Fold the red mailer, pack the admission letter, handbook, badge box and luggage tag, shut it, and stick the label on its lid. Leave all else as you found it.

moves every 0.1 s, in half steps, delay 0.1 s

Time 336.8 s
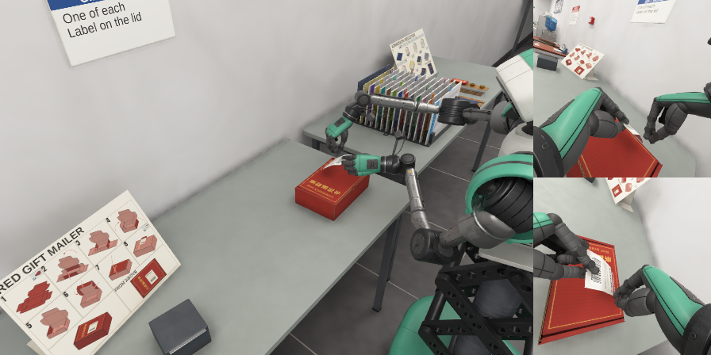C537 R558697551503600501404503471000t516541624i524550626m506549625r490540560l479539555e661660548 L561694531443537573582528550000t507458624i518454624m506457574r490460566l479461559e606702426

Rl500501500
Rr500501500
hold
Rr500500501 L500500498500498500500
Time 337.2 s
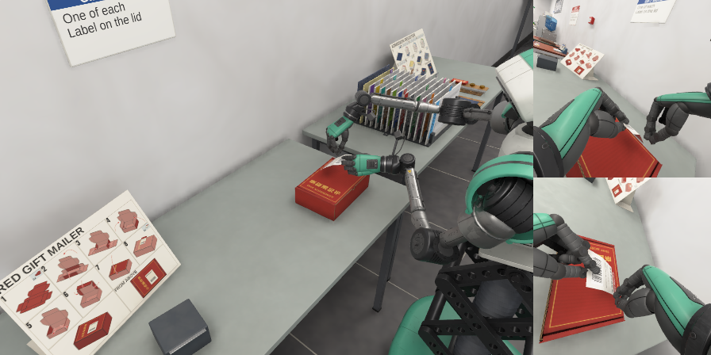C537 R558697552503600501404503471000t516541623i524550625m506549625r490541560l478541554e661660548 L561694532443537573582528550000t507458624i518454624m506457574r490460566l479461559e606701427

L496508496493496505500e486496503
L491518493489494511500e472490503
L491526493487494509500e466488501
L495530493492496503500e472488501
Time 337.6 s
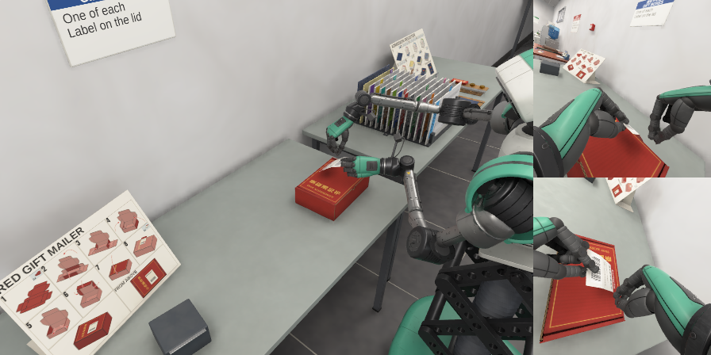C537 R558697551503600501404503471000t516541623i524550625m506549625r490541561l478541555e661660548 L560697530439537570579535551000t507458624i518454624m506457574r490460566l479461559e603701427

L503532492492498497500e476490498
L507528493493500493500e480492498
L509526493493500491500e490498497
L507526493493500491500
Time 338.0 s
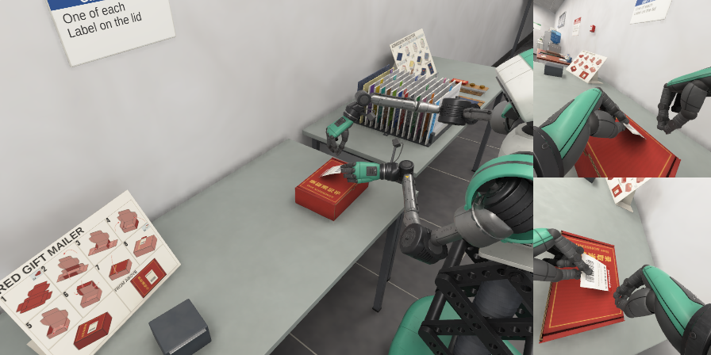C537 R558697552503600501404503471000t516541623i524550625m506549625r490541561l478541555e661660548 L560703529439542567579536550000t507458624i517454624m506457574r490460566l479461559e598698427

L507524493493500493500
L507520495494500495500
L506512497
hold
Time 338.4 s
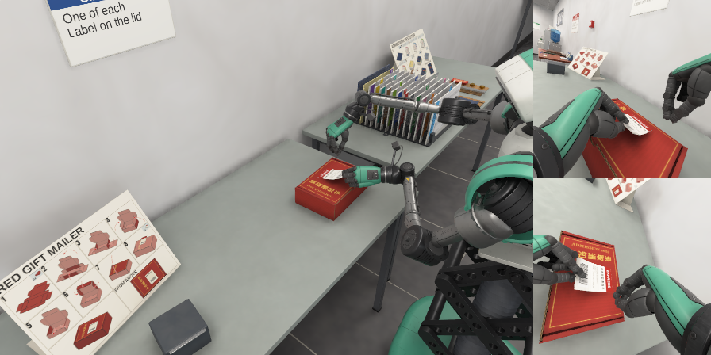C537 R558697551503600501404503471000t516541623i524550625m506549625r490541561l478541555e661660548 L562708528441548565581534548000t507458624i517454624m506457574r490460566l479461559e598699426

hold
hold
R489516487
R478534474
